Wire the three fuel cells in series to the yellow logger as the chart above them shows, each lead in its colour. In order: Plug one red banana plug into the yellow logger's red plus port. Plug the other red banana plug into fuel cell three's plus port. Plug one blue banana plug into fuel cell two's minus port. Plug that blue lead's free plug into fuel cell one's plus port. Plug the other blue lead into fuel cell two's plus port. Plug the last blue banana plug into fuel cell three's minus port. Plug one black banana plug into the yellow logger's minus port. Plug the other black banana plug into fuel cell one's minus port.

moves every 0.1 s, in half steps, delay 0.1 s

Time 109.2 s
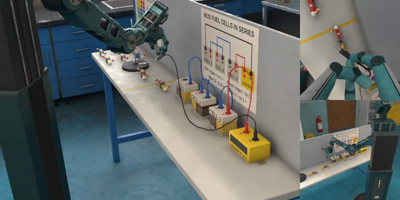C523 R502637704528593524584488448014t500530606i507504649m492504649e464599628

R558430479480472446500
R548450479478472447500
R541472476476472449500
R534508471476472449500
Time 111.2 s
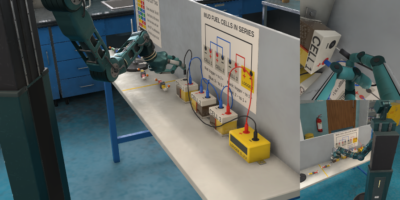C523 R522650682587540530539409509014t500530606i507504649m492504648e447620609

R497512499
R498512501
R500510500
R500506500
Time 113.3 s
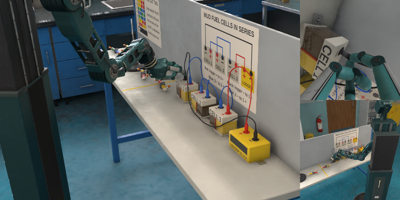C523 R522656682587538531538408508014t500529603i507504649m492505649e447620608

R499502498t500500501
R499500498
hold
hold
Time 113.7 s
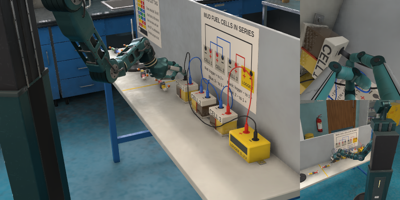C523 R522656682586540530539408509014t500529605i507504649m492505649e447621608

hold
Rt500500498i505503500m497502499
Ri506504499m494504499
Rt500500499
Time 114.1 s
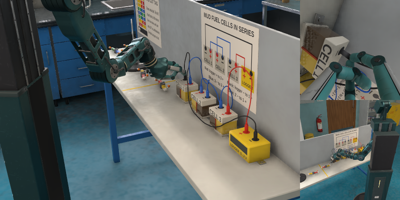C523 R522656682586540530539409509015t500529604i508505648m491505648e447620608

Ri508505501m492505501
Rt500500501i505503503m495503503
Ri502501503m499501503
Rt500500502m502499502
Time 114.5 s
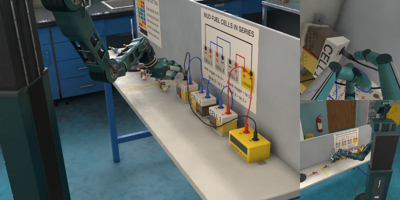C523 R522656682586540530539409509028t500529603i517510650m483510649e447621608

Rt500501502i499499501m501499502
Rt500501502i499500501
hold
Rm500500501
hold
R497500499
R488494496
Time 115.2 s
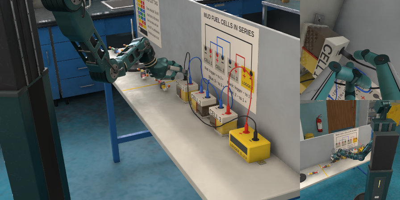C523 R522656682586540530539409509027t500530606i516509652m484509652e447621608

R475488490
R456478483501500497500
R441470479501500494500
R430460476504500488500
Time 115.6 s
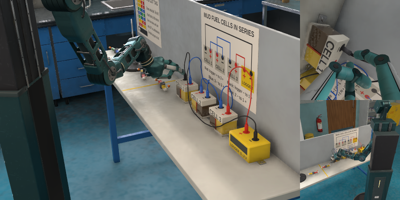C523 R517654680587540530539408509027t500530606i516509652m484509653e444623605

R427452476507502481500
R435454477508502478500
R448462481505500482500
R460472485502500489500
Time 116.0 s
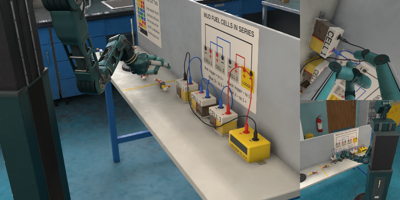C523 R502644675590529532528404505027t500530606i516509652m484509653e435627597

R472480490
R487488494
R496496498
hold
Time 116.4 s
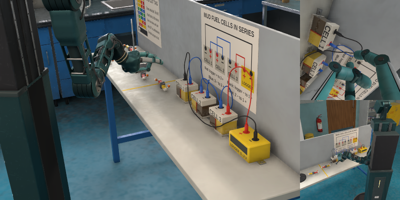C523 R496639673592524532524403504027t500530606i516509652m484509653e432628594

hold
Rt500496511i508505500m493504499
Rt500487524m492505501
Rt500486523i515509504m485509504
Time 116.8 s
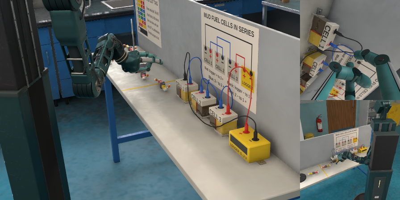C523 R496639673592524532524403504029t500529609i517510652m483510652e432628594

Rt500487516i515509504m485509504
Rt500485513i515509503m485509503
Rt500479517i516509502m484509502
Rt500478516i516509501m484509501
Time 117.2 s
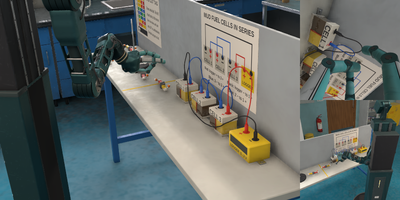C523 R496639673592524532524403504044t500512635i534520656m466520656e432628594

Rt500475515i516509500m484509500
Rt500473511i516509498m484509498
Rt500471509i516509497m484509497
Rt500471505i514508497m485509496
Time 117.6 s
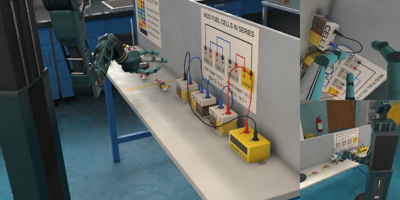C523 R496639673592524532524403504078t500480655i553531657m447531657e432628594

Rt500474502i510506498m489507497
Rt500476499i507504499m492505498
Rt500476497i506504499m494503499
Rt500477495i505503499m496502499
